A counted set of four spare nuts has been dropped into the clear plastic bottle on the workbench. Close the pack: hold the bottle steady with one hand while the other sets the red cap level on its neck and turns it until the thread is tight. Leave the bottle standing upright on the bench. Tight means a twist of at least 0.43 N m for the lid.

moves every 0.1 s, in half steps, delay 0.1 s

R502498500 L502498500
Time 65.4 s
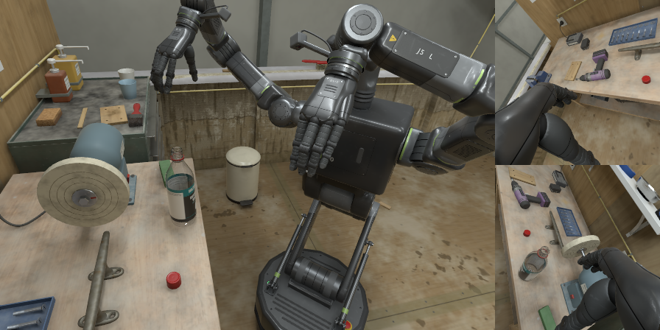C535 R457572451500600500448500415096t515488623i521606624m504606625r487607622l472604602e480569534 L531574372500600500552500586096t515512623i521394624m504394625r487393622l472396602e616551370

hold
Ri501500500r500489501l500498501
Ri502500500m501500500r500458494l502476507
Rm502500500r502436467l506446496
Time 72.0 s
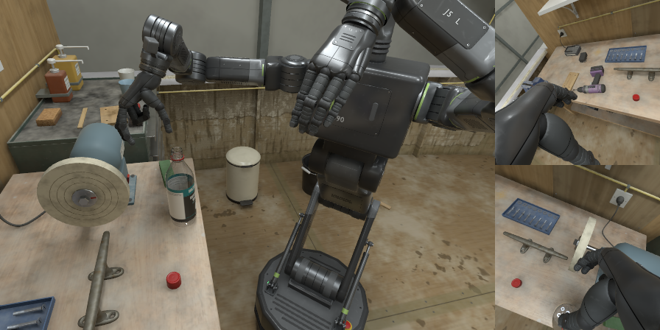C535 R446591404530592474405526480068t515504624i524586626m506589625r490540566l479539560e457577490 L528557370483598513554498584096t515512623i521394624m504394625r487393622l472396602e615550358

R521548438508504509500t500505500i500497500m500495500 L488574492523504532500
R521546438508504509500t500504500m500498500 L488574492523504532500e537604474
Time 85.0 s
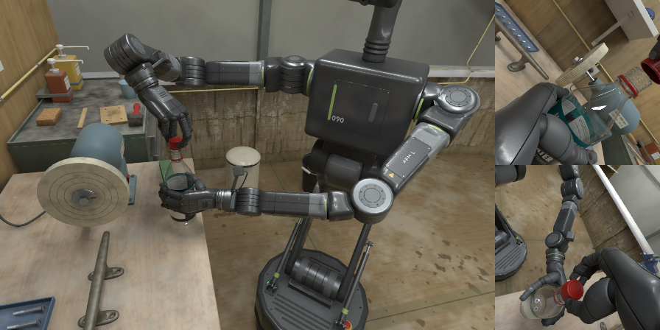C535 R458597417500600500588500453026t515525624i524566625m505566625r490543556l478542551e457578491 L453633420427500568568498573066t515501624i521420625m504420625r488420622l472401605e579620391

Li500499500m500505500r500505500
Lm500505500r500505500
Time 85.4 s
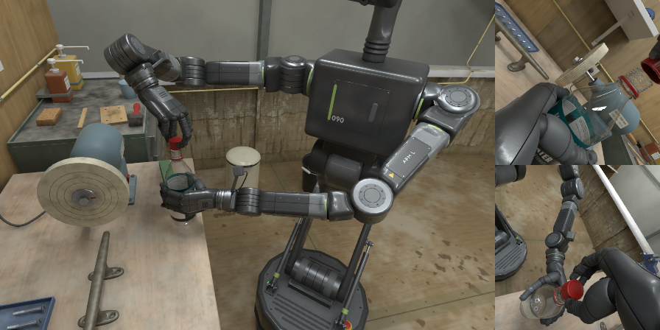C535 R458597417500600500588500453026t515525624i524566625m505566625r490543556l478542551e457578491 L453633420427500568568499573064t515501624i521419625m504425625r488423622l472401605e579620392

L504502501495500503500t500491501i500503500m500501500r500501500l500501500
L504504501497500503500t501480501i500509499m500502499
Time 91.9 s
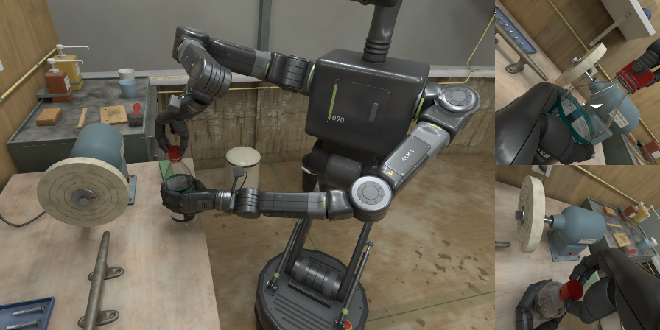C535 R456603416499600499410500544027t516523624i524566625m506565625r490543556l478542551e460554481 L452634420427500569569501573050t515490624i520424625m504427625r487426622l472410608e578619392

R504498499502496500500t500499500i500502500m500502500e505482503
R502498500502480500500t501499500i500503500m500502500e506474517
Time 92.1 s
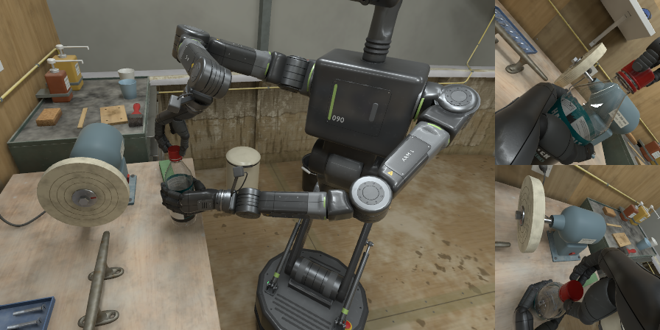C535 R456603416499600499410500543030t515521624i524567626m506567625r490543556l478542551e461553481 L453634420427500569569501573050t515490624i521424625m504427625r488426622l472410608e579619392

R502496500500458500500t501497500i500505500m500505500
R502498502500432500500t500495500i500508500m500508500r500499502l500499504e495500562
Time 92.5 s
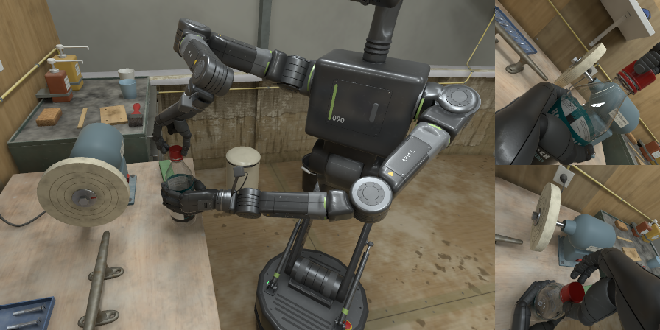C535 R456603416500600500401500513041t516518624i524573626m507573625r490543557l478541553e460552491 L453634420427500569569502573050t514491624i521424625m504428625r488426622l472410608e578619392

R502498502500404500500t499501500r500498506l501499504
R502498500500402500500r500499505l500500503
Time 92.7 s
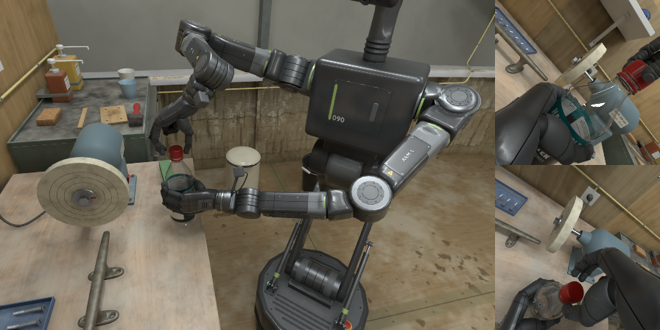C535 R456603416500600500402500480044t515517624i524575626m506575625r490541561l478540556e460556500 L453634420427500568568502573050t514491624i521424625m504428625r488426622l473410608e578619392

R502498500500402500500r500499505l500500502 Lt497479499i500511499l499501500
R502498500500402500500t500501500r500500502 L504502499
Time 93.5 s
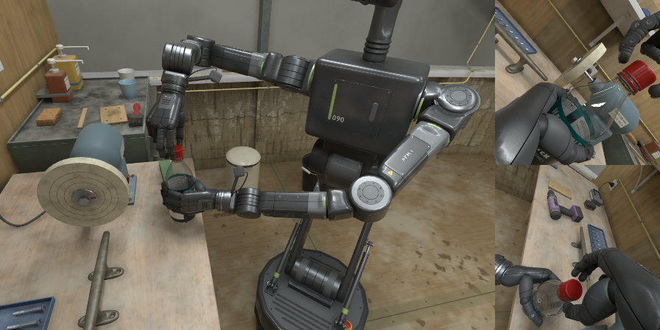C535 R456603416501600501493501400042t515518624i524575626m506575625r490540566l479540559e461567516 L453634420427500568568502573051t514491624i521424625m505428625r488426622l472411608e579619392

R502496498498416500500
R504498499500430500500 Lt498478498m500506498l500501500
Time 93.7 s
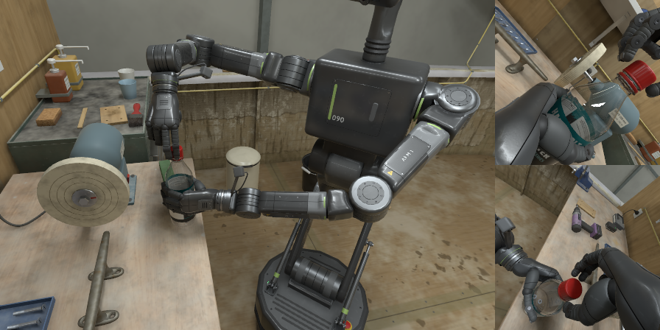C535 R456603416500600500523500403042t515518624i524575626m506576625r490540566l479540559e460566513 L453634420427500568568502573051t514491624i521424625m505428625r488426622l472411608e579619392

R502498500500448500500
R502498500500468500500
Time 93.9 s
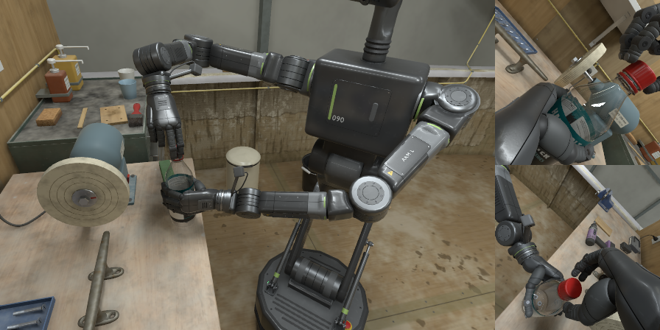C535 R456603416500600501545500411042t515518624i524575626m506576625r490540566l479540559e460565509 L453634420427500568568502573050t514491624i521424625m505428625r488426622l472411608e579619392

hold
hold
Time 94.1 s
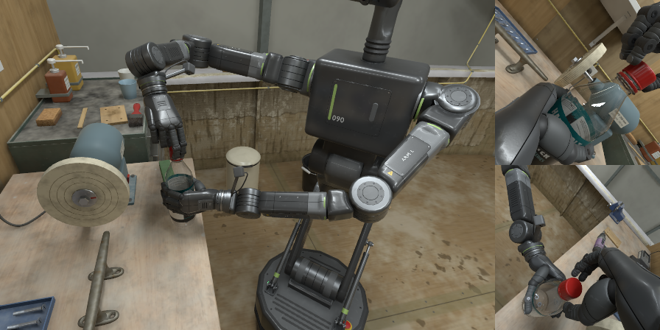C535 R456603416500600500553500415042t515518624i524575626m506576625r490540566l479540559e459565508 L453634420427500568568502573050t515490624i521424625m504428625r488426622l472411608e579619392

hold
hold
Lt498479499l501501500
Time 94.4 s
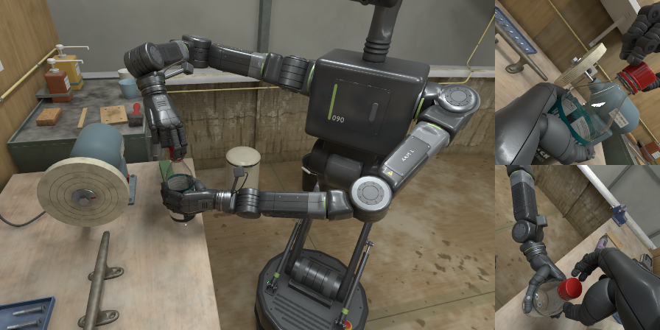C535 R456603416500600500553500415042t515518624i524575626m506576625r490540566l479540559e459565508 L453634420427500568568502573050t515491624i521424625m504428625r488426622l473411608e579619392

R502500500
R500500500
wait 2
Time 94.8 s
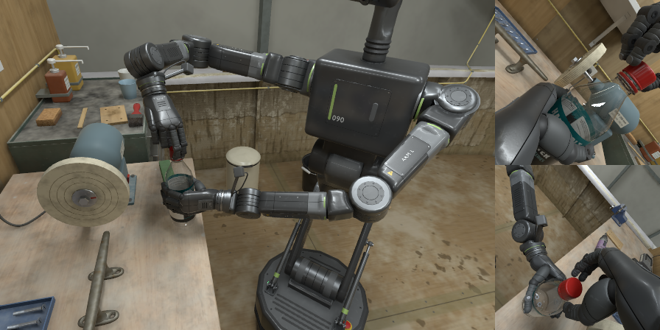C535 R456603416500600500553500415042t515518624i524575626m506575625r490540566l479540559e459565508 L453634420427500568568502573051t515491624i521424625m504428625r488426622l473412608e579619392

hold
R508498500t500505500i500495500m500496500
R513498501i500494500m500495500
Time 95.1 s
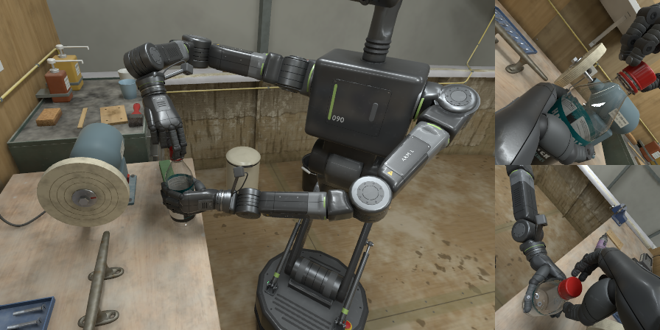C535 R456603416500600500553500415042t515518624i524575626m506575625r490540566l479540559e459565508 L453634420427500568568502573051t515491624i521424625m504428625r488426622l473412608e579619392

Rt500505500i500494500
Rt500504500i500494500m500495500
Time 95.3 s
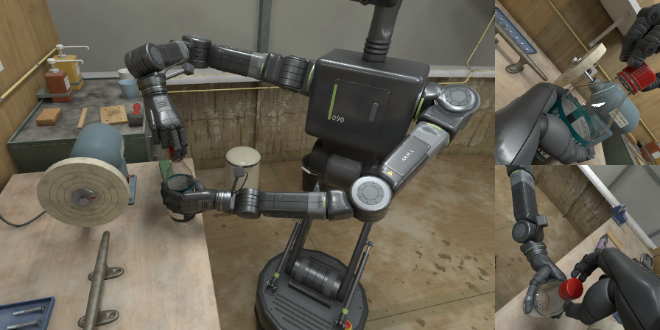C535 R457603416500600501553500415034t515522625i524571626m506572625r490540566l479540559e459565509 L453634420427500568568502573051t515491624i521424625m504428625r488426622l473412608e579619392

Rt500504500i500494500m500495500
Rt500499500i500499500m500495500
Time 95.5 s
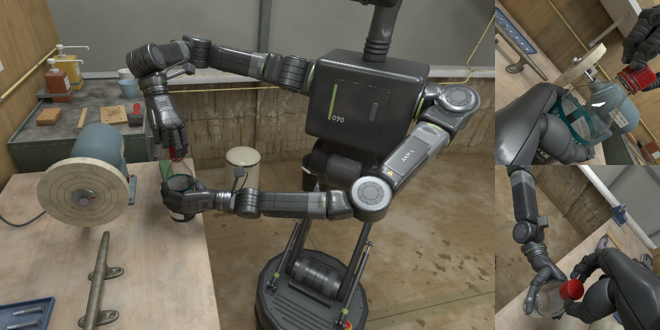C535 R457603416500600500553500415031t515523625i524569626m506569625r490540566l479540559e459565509 L453634420427500568568502573051t515491624i521424625m504428625r488426622l473412608e579619392

Rt500502499i499497499m499500500
Rt501515496i499492498m500496498r500500499l500500499
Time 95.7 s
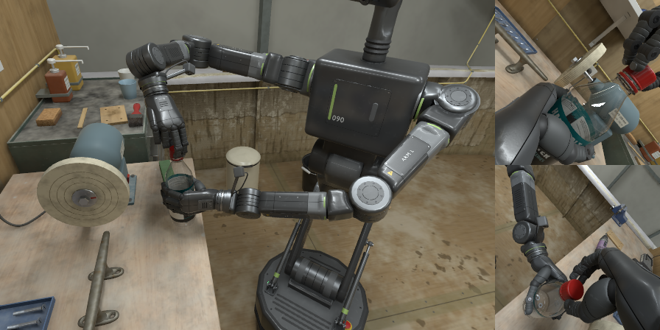C535 R457603416500600500553500415031t515522625i524568626m506568625r490540566l479540559e459565509 L453634420427500568568502573051t515491624i521424625m504428625r488426622l473412608e579619392

Rt503528492i498487496m500491496r500500497l500500497
R504498499500504500500t504534488i498483495m500486494 Lt499478499r500506498l499501500
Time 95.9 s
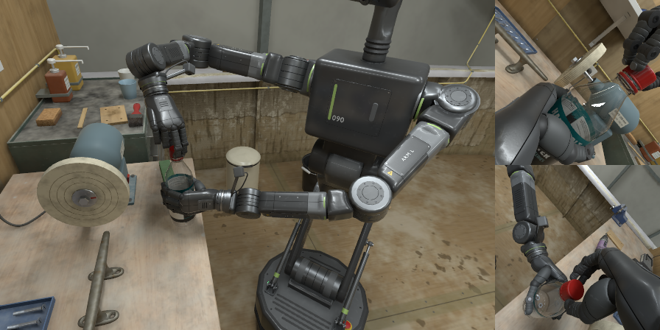C535 R457603416500600500553500415028t515525624i524567626m506567625r490540565l479540558e459565509 L453634420427500568568502573051t515491624i521424625m504428625r488426622l473412608e579619392

R504498499500518500500i497482494r500500497
R502496500500538500500m499485494r500500497l501501498
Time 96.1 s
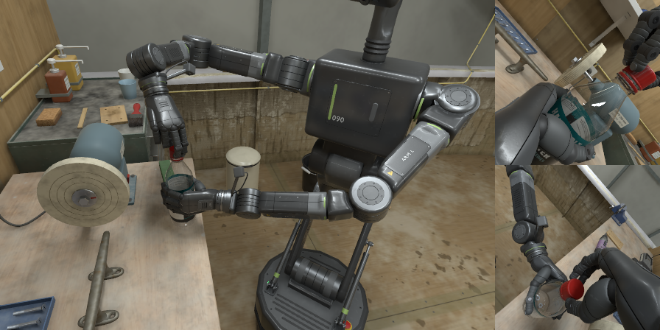C535 R457603416500600501549500413026t514526624i525567626m507567625r490540563l479540556e460566509 L453634420427500568568502573051t515491624i521424625m504428625r488426622l472412608e579619392

R502496502500558502500t504529490i497484495m499487495l501501498
R502498502500574502500t504522493i498486496m499490496r500500497l501501498e510504539
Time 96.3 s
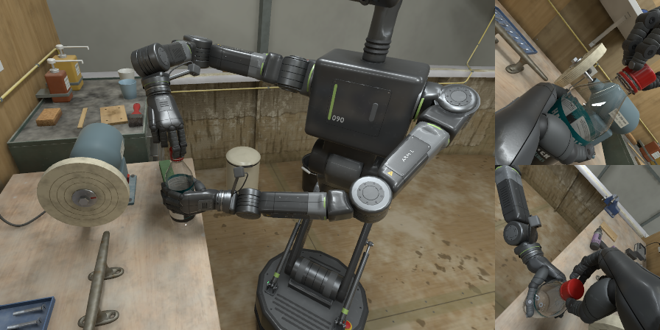C535 R457603416500600501533501406026t514526624i524567626m506567625r490540561l479540555e460566512 L453634420427500569568502573051t515491624i521424625m504427625r488426622l472412608e579619392

R504498499500580500500r500500497l500500498
R504498499500582500500l500500498
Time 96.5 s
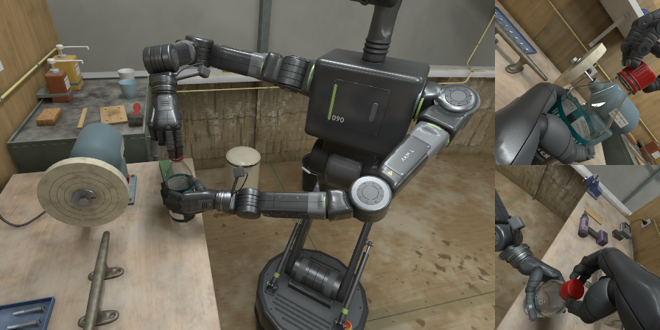C535 R457603416500600501507501400027t514525624i524567626m506567625r490540560l479541554e461566516 L453634420427500569568502573051t515491624i521424625m504427625r488426622l472412608e579619392

R502498500500582500500t504523493m500490497r500501497l500500498
R502496500500580502500
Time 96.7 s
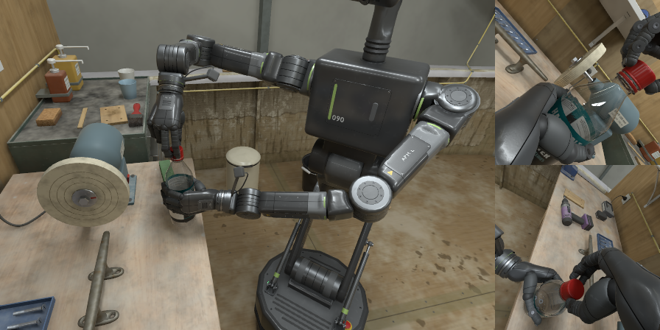C535 R457604416500600501480501402027t514525624i525567626m506567625r490540558l479541553e461567517 L453634420427500569569502573051t515491624i521424625m504427625r488426622l472412608e579619392

R502496498500570500500
R502496498500558500500t505523493r499501499l500501499e497484486
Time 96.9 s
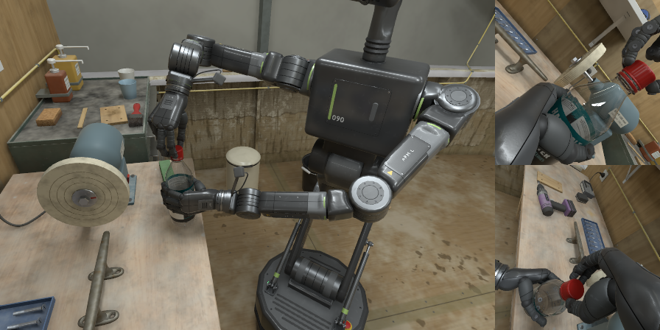C535 R457603416500600501456501410027t514525624i525567626m506567625r490541557l479541552e461566516 L453634420427500569568502573051t515491624i521424625m504427625r488426622l472412608e579619392

R502498500500552500500
R502498500500550502500r499501499
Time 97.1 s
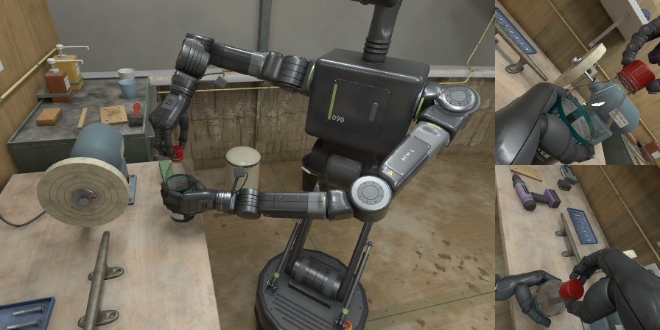C535 R457603416500600500441501419027t514525624i525567626m506567625r490541557l478541551e461564514 L453634420427500569569502573051t515491624i521424625m504427625r488426622l472412608e579619392

R502498500500548500500r500502499 Lt499478498r500505499l501501500
R502496500500548500500t505526491i497486495m499488495
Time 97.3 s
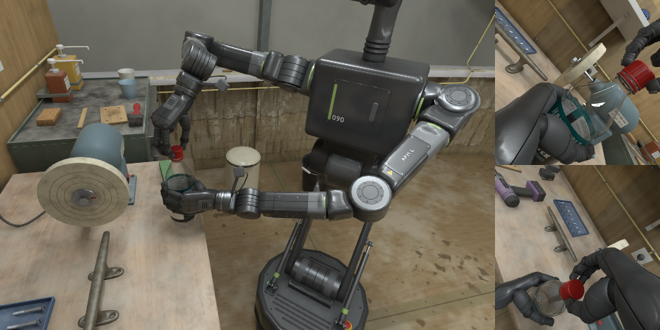C535 R457603416500600500429500429026t513525624i525566625m506567625r490542556l478542551e460563511 L453634420427500569569502573051t515491624i521423625m504427625r488426622l472412608e578619392

R502498500500548500500t507530490i497485495m499487494
R502498500500550502500t510532488i497484494m499485493e498474462
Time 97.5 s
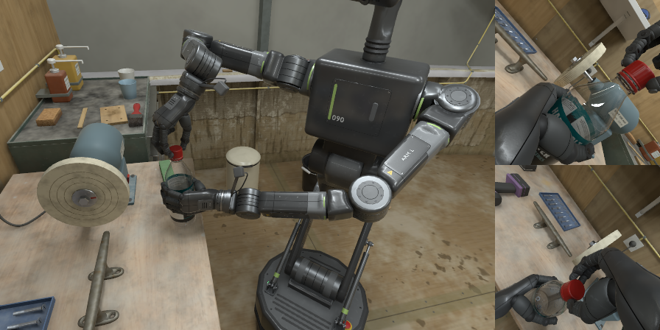C535 R457604416500600500419500442026t510526624i525565625m506567625r490543556l478542551e460561508 L453634421427500569569502573050t515490624i521423625m504427625r488426622l473413608e578619392

R502498500502550500500t512532488i497484495
R502496502502550500500t514532488
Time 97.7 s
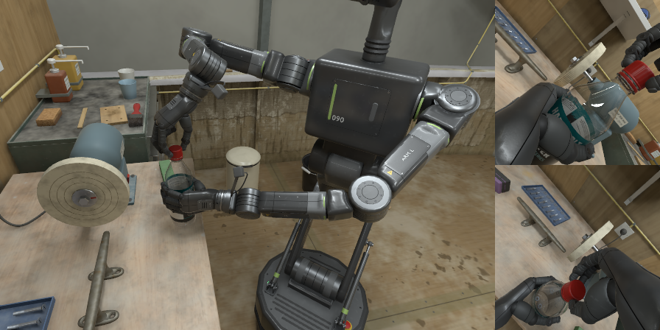C535 R457604416500600500410500455025t508526623i525564625m506567625r490543556l478542551e460558504 L453634421428500569569502572050t515490624i521423625m504427625r488426622l473413608e578619392

R502496502500550500500t515532488
R502496502500548502500t517533488
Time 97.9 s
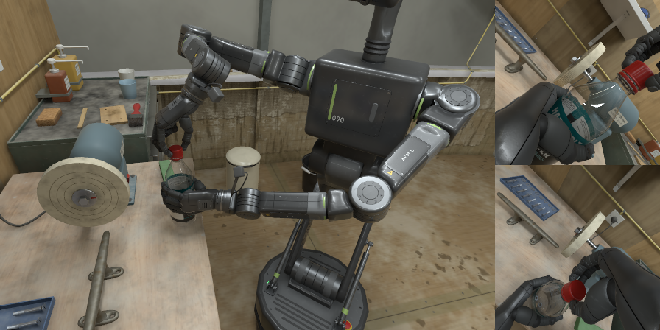C535 R457604416500600500404500470024t506526623i525563625m506568625r490543556l478542551e460556500 L453634421428500569569502572050t515490624i521423625m504427625r488426622l473413608e578619391

R502498500500538500500
R502496502500528500500t521533488m499484494
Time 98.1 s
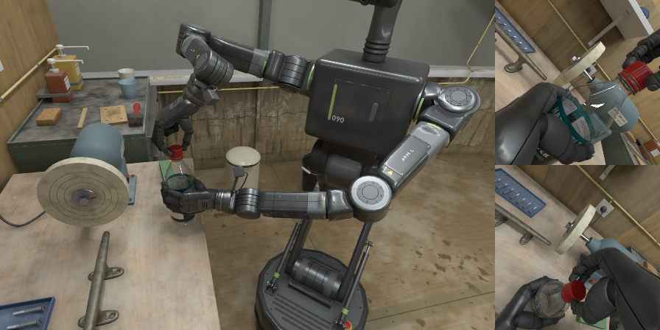C535 R457604416500600500401500483023t504527623i525562625m506568625r490543556l478542551e460555496 L453634421428500569569502572050t515490624i522423625m504427625r488426622l473413608e578619391

R502496502500520500500
R502496502502518500500t524533487m499483493
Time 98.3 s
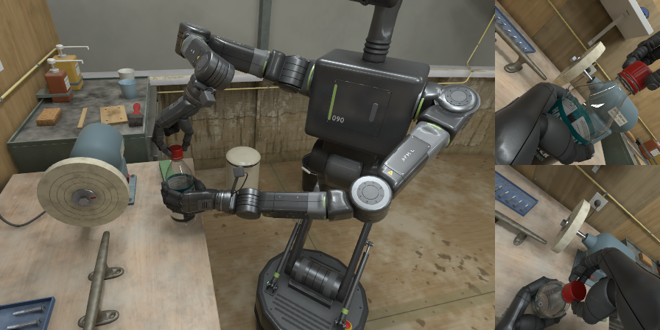C535 R457604416500600500401500489023t504527623i525562625m506568625r490543556l478542551e460555495 L453634421428500570570502572050t515490624i522423625m504427625r488426622l473413608e578618391

R502496502502520500500
R504498499500500500500t525533487 L504496501500500500500
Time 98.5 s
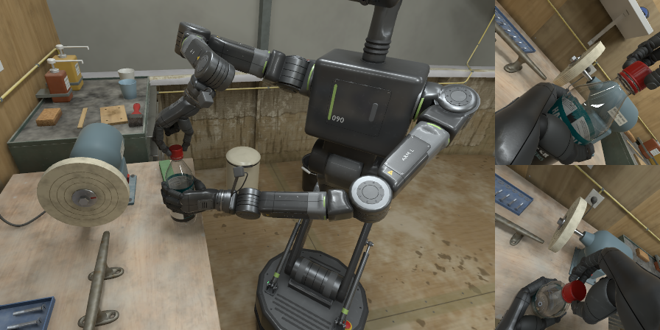C535 R457604416500600500400501494023t504527623i525562625m506568625r490543556l478542551e460554493 L453634421428500570570502572050t515490624i522423625m504427625r488426622l473412608e578618391

Lt499480499m500506499r500506499l499502501
L502498500
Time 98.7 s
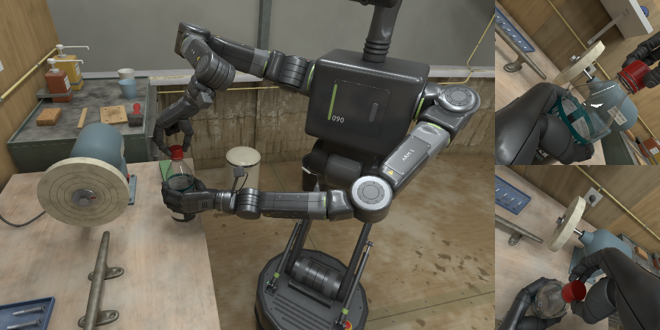C535 R457604416500600500400500490024t507526623i525563625m506568625r490543556l478542551e460555494 L453634421429501571571502571049t515490624i521423625m504428625r488426622l473413608e579618390

R502498502t523534486i496485494
hold
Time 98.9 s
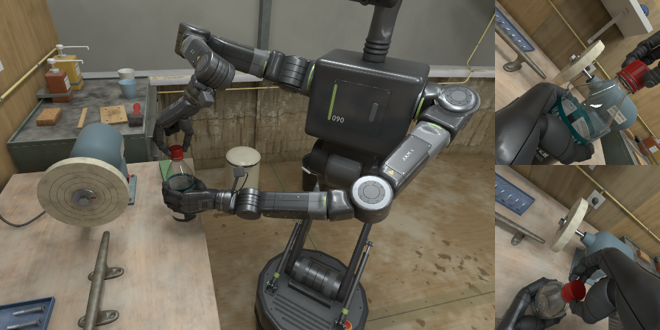C535 R457604416500600500401500490024t507526623i525563625m506568625r490543556l478542551e460555494 L453634421429501571571502571050t515490624i521423625m504428625r487426622l472413608e578618390

Rt520533487m499484493 Ll501500500
R502498502500498502500t512516497i497493498m500492498 Lt499490500i500506500m500502500r500503499l501500500
R502498502500492502500t500499500i500500501m500499500 Lt500501500i500500501m500499500r500499500l499500500
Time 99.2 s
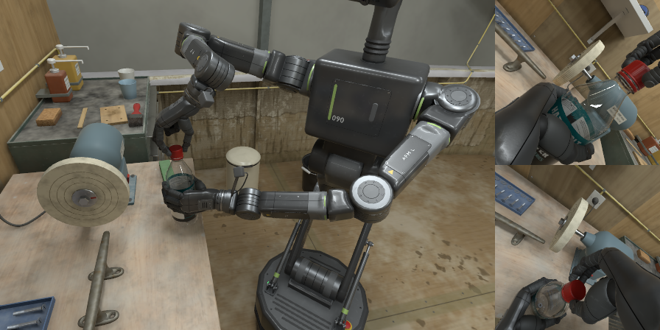C535 R457604416500600500401500490024t507526623i525563625m506568625r490543556l478542551e460555495 L453634421429501571571502571050t515490624i521423625m504428625r487426622l472412608e578618390

R502498502500486502500i500501500m500501500 Li500499500l499499500
R502498502500482500500t501499500i500502500m500502500 Lt500501500i500499500m500498500r500498500l500499500
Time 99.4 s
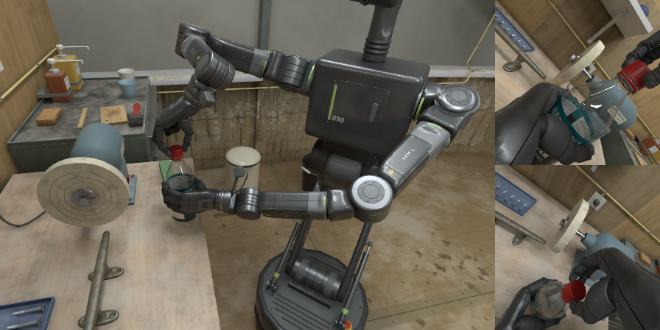C535 R457603416500600500401500486027t506524624i525564626m506568625r490543556l478542551e460555496 L453634421429501571571502571054t515493624i521421626m504427626r487426622l472412608e578618391

R502498502500482500500t502499500i500502500m500502500 Li500499499m500498499r500498500
R502498502500484500500t501497500i500503500m500503500 Lt500501500i500498500m500497500r500496500l501498500
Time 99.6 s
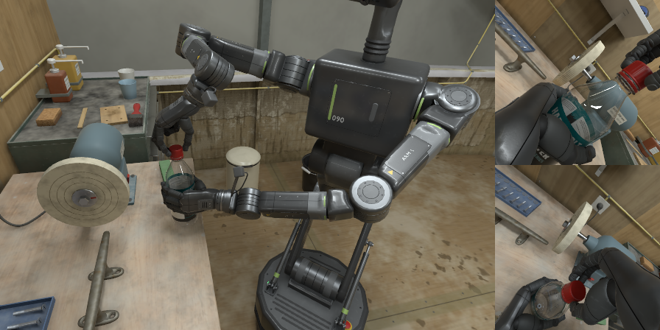C535 R457604416500600500402500479029t506524623i525565625m506570625r490543556l478542551e459556498 L453634421429500570570502571057t516495624i521420625m504426626r487425622l472411608e578618391

R504492499498484500500t505491500i500511500m500508500r500499502l500499503 L505496497t499506501i500490500m500487500r500487500l500492498
R504484499500484500500t506488501i499518499m500514500r500498506 Lt499513500i500482500m500480500r500483500l501491497
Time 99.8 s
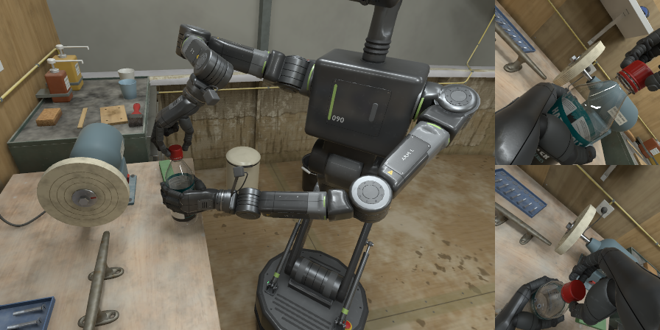C535 R457604416500600500403500474032t507522623i525567626m506572625r490543556l478542551e459557499 L453634421428500570570502572060t516496624i521419625m504424625r487422622l472409608e579618391

R504476499500482500500t506488501i499516500m500513500r500498504l501498506 L507496496t500516499i500480499m500478500r500480500l500489495
R504470501500480500500t504493501i499509500m500507500r500497504 Lt500513498i500484499m500479500r500484500l500491495
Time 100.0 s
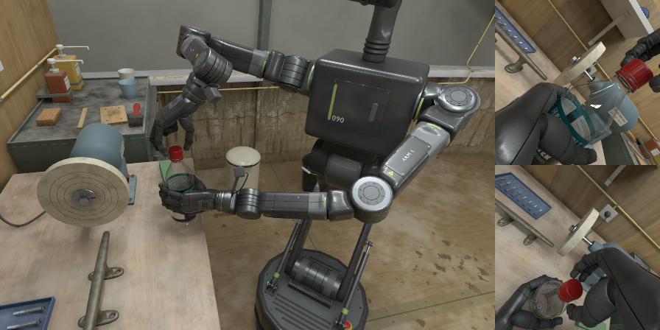C535 R457602416500600500405500469051t511514624i525579625m506581626r490541559l478541554e460557500 L453634420428500570570502572081t515504624i521406626m504411626r487410622l473403606e579619391

R508466507500478500500i499502500m500501500r500498504l500500503 L509498496t500505499l499494497
R515462513500476500500l500500502 L511498496r500492499
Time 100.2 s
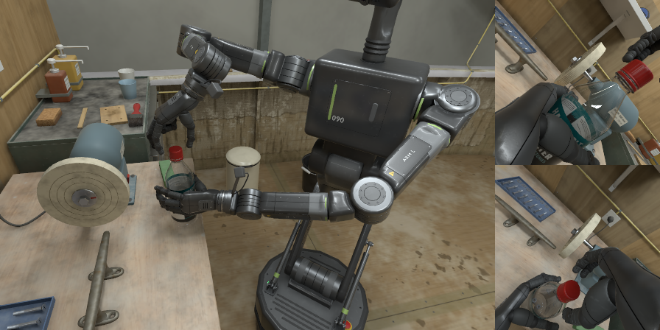C535 R457599416500600500408500462060t514510625i524584625m506585625r490540562l479539557e460557503 L453634420428500570570502572096t515513623i521396624m504398626r487399622l472397602e579619390

R529466522500480500500t501500500l500500502 L514498489
R542470534498486500500r500501502 L517496486
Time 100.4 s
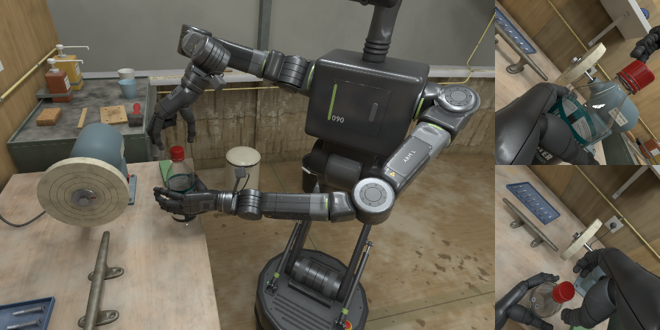C535 R458596418500600500411500455060t514509625i524584625m506584625r490539564l478540558e460558505 L454634419428500570570502572096t515513623i521394624m504394626r487395622l472395602e580619389

R550476542500490500500e508500537 L528496478
R553480546500494500500 L540496467
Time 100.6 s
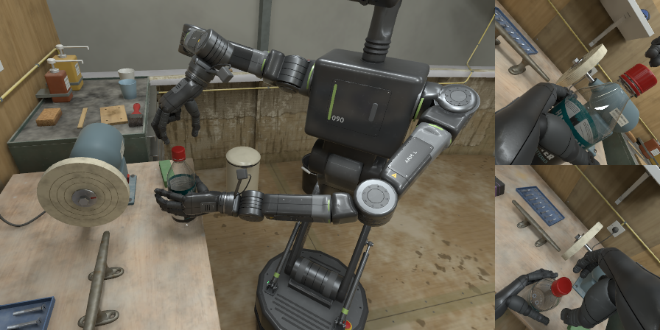C535 R463593421500600500413500451059t515509625i524584625m506584625r490540565l479540559e461558509 L456634418428500570570502572096t515513623i521394624m504394626r487394621l472395602e583620387

R552482544500496500500 L553496452
R550486540500496500500 L566494439e559496442
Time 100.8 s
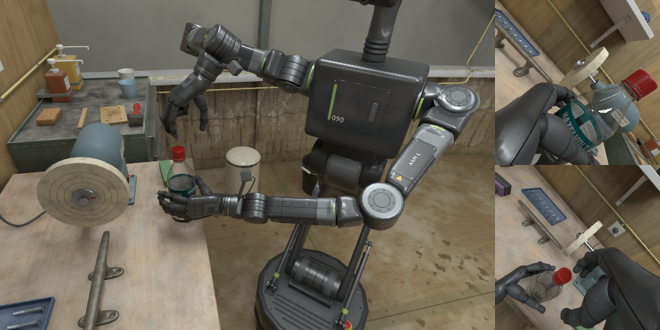C535 R467592426500600500414500449059t515509625i524584625m506584625r490540565l479540559e461558512 L460634414428500570570502572096t515513623i521394624m504394626r487394621l472395602e587620383

R540486532 L572490433e566488439
R530490526502496500500 L572486435e565482441
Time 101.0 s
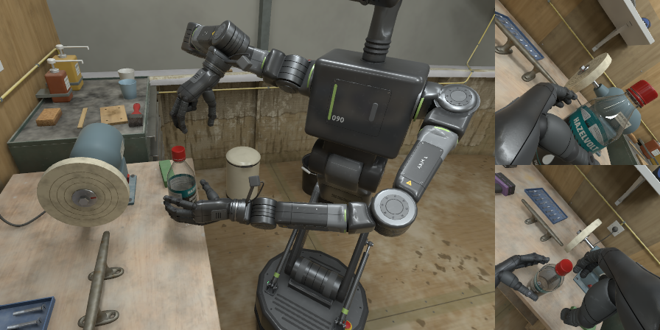C535 R472591430500600499415499448059t515509625i524584625m506584625r490540566l479540559e462558514 L466634408428501569569502572096t515513623i521394624m504394626r487394621l472395602e594619377

R518492517 L562482446
L546484457
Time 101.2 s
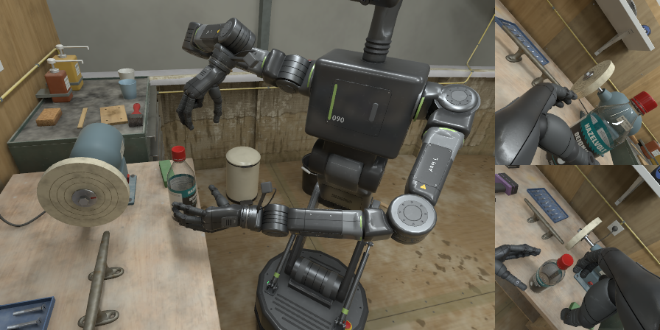C535 R474590432500600500415499447059t515509625i524584625m506584625r490540566l479540559e462559515 L473632402428501569569502572096t515513623i521394624m504394626r487394621l472395602e600618372

L529488475
R502498500 L514496489
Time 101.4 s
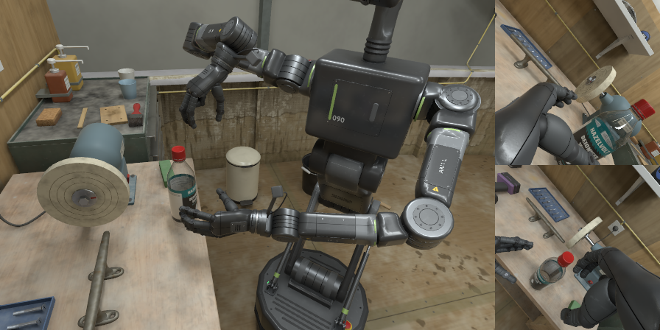C535 R475590432500600500415500447059t515509625i524584625m506584625r490540566l479540559e462559515 L477631398428500569569502572096t515513623i521394624m504394626r487394621l472395602e603617370

L506498499
hold
